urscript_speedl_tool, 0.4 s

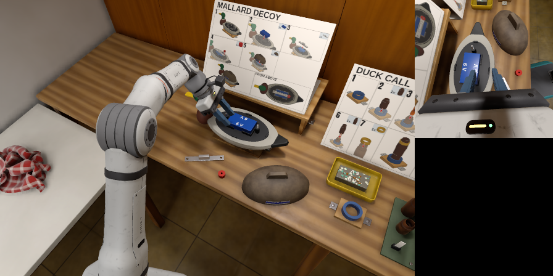R 4 742 633, 56 80 -22, -37 0 -93, 36. Base. Camera 900, -7 80 59, 100 9 0

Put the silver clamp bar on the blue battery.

speedl(in_tool([-0.163, 0.161, 0.011, 0.36, -0.04, -0.50]), a=5)
rq_move(172)
set_base([0.000, 0.000, 0.000])
